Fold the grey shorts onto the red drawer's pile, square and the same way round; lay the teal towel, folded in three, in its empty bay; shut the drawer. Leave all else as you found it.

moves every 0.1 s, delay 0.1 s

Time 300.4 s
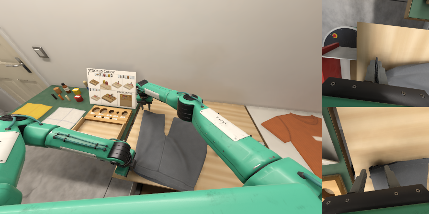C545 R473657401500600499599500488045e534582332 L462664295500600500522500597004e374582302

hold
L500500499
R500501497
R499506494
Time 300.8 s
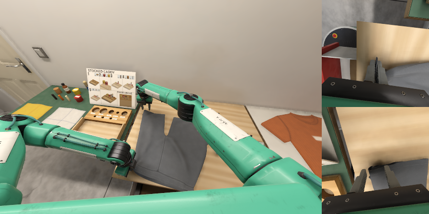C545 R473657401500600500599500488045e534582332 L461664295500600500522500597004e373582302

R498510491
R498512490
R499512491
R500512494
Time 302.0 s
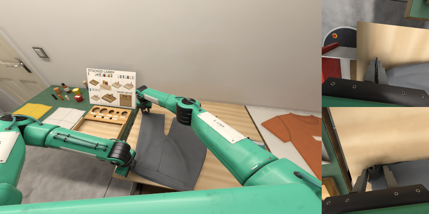C545 R472666397501600500599499488039e533587330 L461664295500600500522500597004e374582302

R505499498500500500494
R505499498
R505499498500500500494
R505499498
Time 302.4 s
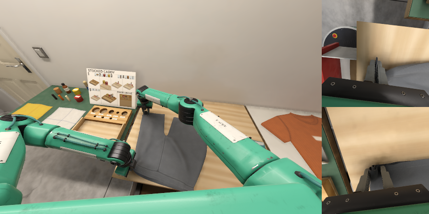C545 R474666397500600500599500488027e535587331 L461664295500600500522500597004e373582302

R505499498500501500493
R505499498
R505499498500500500495
R505499498
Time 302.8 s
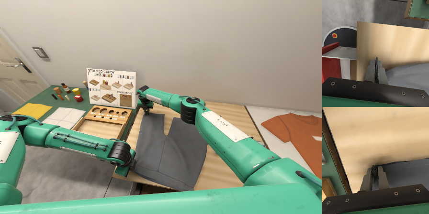C545 R475666397501600500599499487014e538587332 L461664295500600500522500597004e373582302

R505500498500500501497
hold
R502501499500500500497
hold
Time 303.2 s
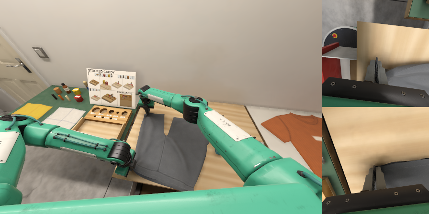C545 R476665397500600500599500488006e540587333 L461664295500600500522500597004e373582302

hold
R501501498501500500504
hold
hold
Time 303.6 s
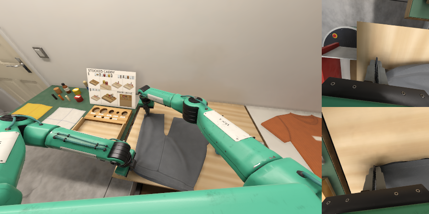C545 R476665397500600500599500488005e540587333 L461664295500600500522500597004e373582302

hold
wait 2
R502489498
R503477498
R503469497
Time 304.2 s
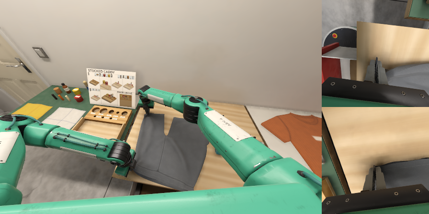C545 R476664397500600500599500487005e542586333 L461664295500600500522500597004e374582302

R504469496
R504469495
R506470495
R506470494
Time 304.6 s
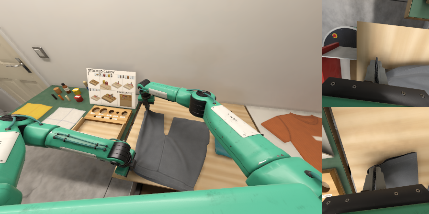C545 R477652396500600501599500488005e548580336 L461664295500600500522500597004e373582302

R507473494
R504482495
hold
hold
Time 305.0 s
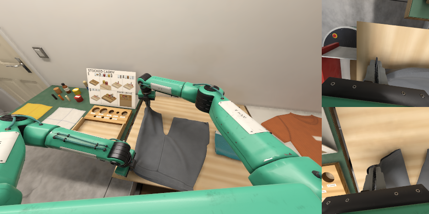C545 R479641394500600501599500488005e554575338 L461664295500600500522500597004e373582302

hold
hold
hold
R502498499
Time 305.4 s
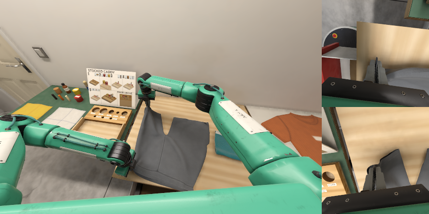C545 R479641394500600500599500488005e554575338 L461664295500600500522500597004e373582302

hold
hold
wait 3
R501499499500500501500
R500500499500500506500
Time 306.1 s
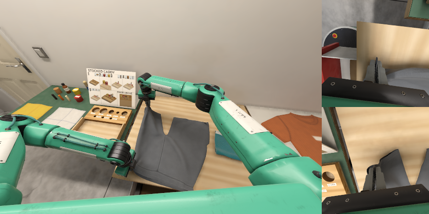C545 R479641394500600500599500488005e554575338 L461664295500600500522500597004e373582302

R500500500501500512500
R501501500502500515500
R501502500502500516500
R501503500502500516500
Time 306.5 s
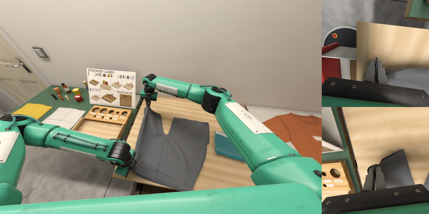C545 R479642394484599502598516488005e562577338 L461664295500600500522500597004e373582302

R501503500502500516500
R503505499502500515500
R506508499502500515500
R511513499502500514500
